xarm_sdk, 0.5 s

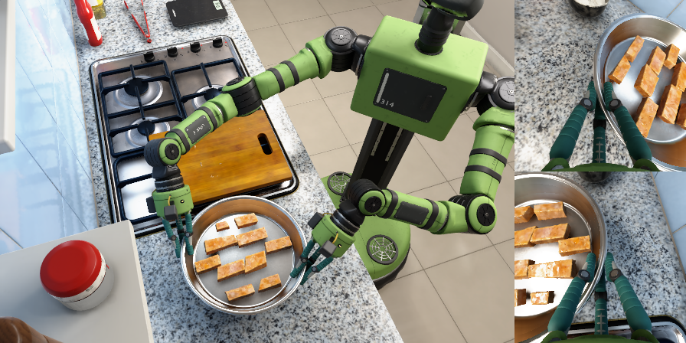R 713 -331 998, 56 49 -67, 82 -44 37, 16. L 647 -70 993, 73 -30 -62, 13 -83 55, 13. Camera 981 -20 1867, -51 -25 -82, -44 90 1
right.set_servo_cartesian([713.3, -331.2, 998.3, 151.3, -40.3, 81.5])
right.set_gripper_position(135)
left.set_servo_cartesian([647.5, -70.3, 993.0, 138.2, -34.4, 35.6])
left.set_gripper_position(107)

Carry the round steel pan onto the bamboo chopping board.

right.set_servo_cartesian([706.1, -342.8, 1012.3, 150.7, -39.2, 80.6])
right.set_gripper_position(0)
left.set_servo_cartesian([642.2, -73.0, 1008.5, 138.7, -34.6, 35.2])
left.set_gripper_position(0)
